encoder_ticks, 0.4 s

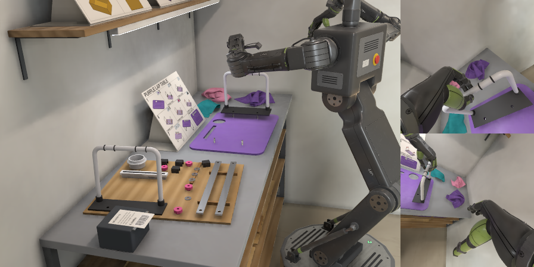R joints 46 85 -5 130 -91 96 -139, 349 -348 406, 0 0 -100, 100 0 0, 96, tips 15 -12 123, 21 106 124, 4 106 125, -13 107 122, -28 104 102. L joints 78 13 -70 67 82 -56 -14, 598 -67 249, 7 -13 -99, -46 88 -14, 11, tips 15 -33 124, 24 -58 125, 7 -59 125, -10 -43 56, -22 -42 51. Torso joints 463. Base. Camera -743 1547 742, 68 -64 -36, -70 -71 -5
2575,3020,1991,3529,1016,3142,463,96,15,-12,123,21,106,124,4,106,125,-13,107,122,-28,104,102,2932,2191,1249,2806,2985,1411,1885,11,15,-33,124,24,-58,125,7,-59,125,-10,-43,56,-22,-42,51,463,0,0,2048

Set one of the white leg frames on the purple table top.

2574,3021,1991,3529,1017,3142,463,96,15,-12,123,21,106,124,4,106,125,-13,107,122,-28,104,102,2928,2194,1245,2813,2972,1417,1902,0,18,-55,116,22,-48,121,6,-50,121,-10,-43,56,-21,-41,52,463,0,0,2048
